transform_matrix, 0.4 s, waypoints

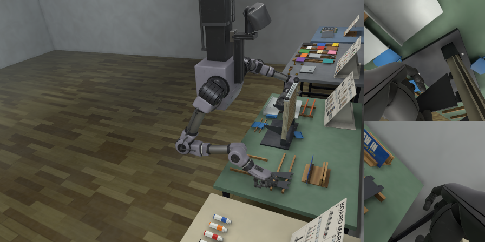R 351 -304 86, 26 -11 -96, 96 11 25, 29, tips 15 16 109, 24 77 109, 5 44 74, -11 40 66, -27 37 60. L 243 496 118, 0 -100 -2, 30 -2 95, 20, tips 16 -22 108, 23 -70 109, 5 -44 67, -12 -41 60, -27 -39 55. Base. Camera 591 -1372 1095, -47 73 -49, 87 49 -10
right matrix: -0.074 0.962 0.262 0.351 0.988 0.106 -0.113 -0.304 -0.136 0.250 -0.959 0.086; gripper: 0.029; thumb: 0.015 0.016 0.109; index: 0.024 0.077 0.109; middle: 0.005 0.044 0.074; ring: -0.011 0.040 0.066; little: -0.027 0.037 0.060
left matrix: 0.953 0.303 0.000 0.243 0.005 -0.015 -1.000 0.496 -0.303 0.953 -0.016 0.118; gripper: 0.020; thumb: 0.016 -0.022 0.108; index: 0.023 -0.070 0.109; middle: 0.005 -0.044 0.067; ring: -0.012 -0.041 0.060; little: -0.027 -0.039 0.055
base: 0.000 0.000 0.000

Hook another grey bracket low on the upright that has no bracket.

right index: 0.024 0.076 0.110; ring: -0.012 0.040 0.066; little: -0.027 0.037 0.059
left matrix: 0.944 0.330 -0.012 0.250 0.001 -0.040 -0.999 0.496 -0.330 0.943 -0.038 0.119; gripper: 0.005; thumb: 0.016 -0.025 0.107; index: 0.023 -0.066 0.108; little: -0.027 -0.039 0.054
